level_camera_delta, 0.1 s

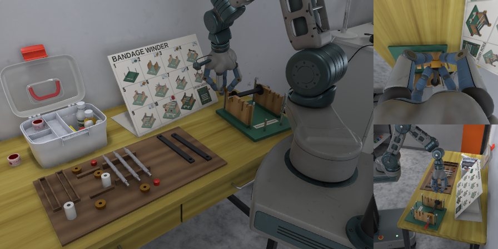R 131 473 1034, 13 97 22, 22 -25 94, 28, tips 0 -23 157, 24 0 157, 0 23 157, -24 0 157. Base. Camera 624, 0 52 85, 100 0 0

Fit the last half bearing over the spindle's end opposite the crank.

R528497525502504500485t500505498i491500496m500491496r509500496 B500500500
